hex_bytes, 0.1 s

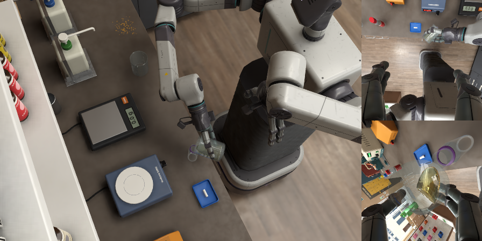R 138 1219 408, 34 65 -68, 7 70 71, 61, tips 0 -41 145, 12 36 146, -12 37 146. L 242 917 400, 0 100 0, -42 0 91, 126, tips 0 75 145, 12 -74 147, -12 -74 147. Camera 1365, 2 92 39, 100 -3 0

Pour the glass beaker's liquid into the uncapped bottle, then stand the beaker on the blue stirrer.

8037FD7FB8137E7813A34800800800800800800800800800800800800800800800000800800800800800800800800800
